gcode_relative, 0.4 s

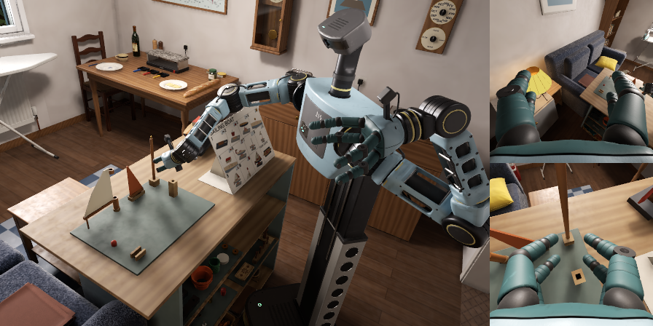R 581 -295 154, 34 -67 -66, -89 -46 0, 36, tips 19 -26 131, 19 26 131, -19 26 131, -19 -26 131. L 307 410 617, 94 -10 -33, -9 -100 3, 112, tips 19 66 131, 19 -66 131, -19 -66 131, -19 66 131. Base. Camera 620 893 924, -26 -80 -54, -96 25 8

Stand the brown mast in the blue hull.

T1 G91 G1 X7.7 Y-8.7 Z-11.8 A-0.2 B-0.2 C0.6 S35.6
T2 G91 G1 X0.0 Y-0.5 Z0.1
